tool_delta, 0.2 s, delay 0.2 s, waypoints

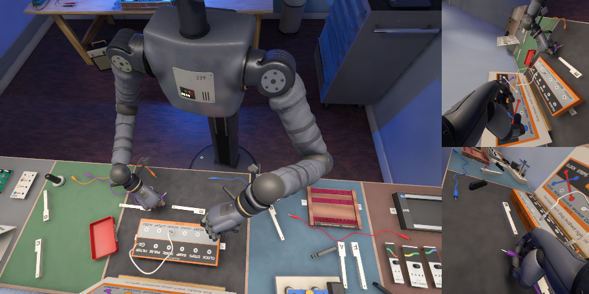R -317 931 237, 13 99 9, 67 -2 -74, 0, tips 17 35 106, 19 55 108, 7 44 64, -10 42 57, -22 41 52. L -42 662 71, -9 88 -47, 100 9 -2, 14, tips 17 -26 107, 17 -68 108, 7 -43 74, -10 -40 66, -21 -39 60. Base. Camera 944, -5 88 46, 100 6 0

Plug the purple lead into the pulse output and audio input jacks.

R495491477503501500501t502506498i501494498m500501499r499501499l500501500 L500499500501499500501t500500500i500499500m500500500r500500500l500500500 B500500500
